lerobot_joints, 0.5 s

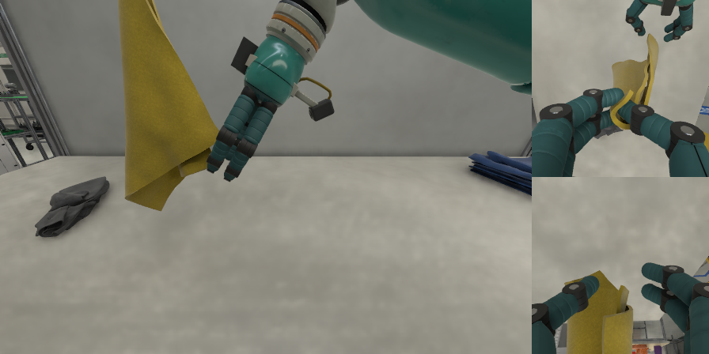R joints 72 31 -43 99 79 -84 -109, 449 52 972, 0 51 -86, -100 -1 0, 41, tips 0 -30 145, 12 28 146, -12 28 146. L joints 115 56 -67 88 -76 103 -119, 491 134 1187, 14 0 -99, -99 -1 -14, 0, tips 0 5 142, 12 -5 144, -12 -7 145. Torso joints 474. Base. Head 0 25. Camera 200 0 1059, 91 0 -42, 0 -100 0
{"right_j1.pos": 71.6, "right_j2.pos": 31.4, "right_j3.pos": -43.1, "right_j4.pos": 99.1, "right_j5.pos": 79.4, "right_j6.pos": -83.9, "right_j7.pos": -109.0, "right_grip.pos": 32, "right_thumb_x.pos": 0.0, "right_thumb_y.pos": -29.6, "right_thumb_z.pos": 145.5, "right_index_x.pos": 11.5, "right_index_y.pos": 28.5, "right_index_z.pos": 146.5, "right_middle_x.pos": -11.5, "right_middle_y.pos": 28.5, "right_middle_z.pos": 146.4, "left_j1.pos": 115.4, "left_j2.pos": 56.0, "left_j3.pos": -67.5, "left_j4.pos": 87.9, "left_j5.pos": -75.5, "left_j6.pos": 103.2, "left_j7.pos": -119.2, "left_grip.pos": 0, "left_thumb_x.pos": 0.0, "left_thumb_y.pos": 5.2, "left_thumb_z.pos": 141.9, "left_index_x.pos": 11.5, "left_index_y.pos": -4.9, "left_index_z.pos": 143.9, "left_middle_x.pos": -11.5, "left_middle_y.pos": -6.9, "left_middle_z.pos": 144.5, "t1.pos": 473.8, "forward.pos": 0.0, "left.pos": 0.0, "turn_left.pos": 0.0, "pan.pos": 0.1, "tilt.pos": 25.0}

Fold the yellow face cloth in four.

{"right_j1.pos": 74.9, "right_j2.pos": 27.9, "right_j3.pos": -45.3, "right_j4.pos": 96.2, "right_j5.pos": 78.2, "right_j6.pos": -85.2, "right_j7.pos": -106.9, "right_grip.pos": 34, "right_thumb_x.pos": 0.0, "right_thumb_y.pos": -29.9, "right_thumb_z.pos": 145.5, "right_index_x.pos": 11.5, "right_index_y.pos": 29.2, "right_index_z.pos": 146.5, "right_middle_x.pos": -11.5, "right_middle_y.pos": 29.2, "right_middle_z.pos": 146.5, "left_j1.pos": 115.4, "left_j2.pos": 56.0, "left_j3.pos": -67.4, "left_j4.pos": 87.9, "left_j5.pos": -75.5, "left_j6.pos": 103.2, "left_j7.pos": -119.3, "left_grip.pos": 0, "left_thumb_x.pos": 0.0, "left_thumb_y.pos": -16.4, "left_thumb_z.pos": 127.8, "left_index_x.pos": 11.5, "left_index_y.pos": 11.9, "left_index_z.pos": 135.1, "left_middle_x.pos": -11.5, "left_middle_y.pos": 13.1, "left_middle_z.pos": 133.8, "t1.pos": 473.8, "forward.pos": -0.1, "left.pos": 0.1, "turn_left.pos": 0.0, "pan.pos": 0.1, "tilt.pos": 25.0}
